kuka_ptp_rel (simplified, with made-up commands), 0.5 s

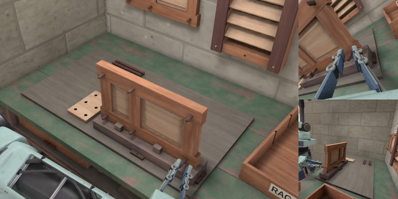R joints 108 81 22 116 84 63 6, 354 -320 107, 100 -3 -3, -4 -94 -34, 22. Torso joints 440. Base. Camera -294 -431 878, 74 24 -62, 32 -95 2

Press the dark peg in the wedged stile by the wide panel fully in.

PTP_REL {A1 -9.32, A2 -7.58, A3 -2.51, A4 -13.76, A5 -16.62, A6 3.79, A7 15.41}
GRIP(82.4)
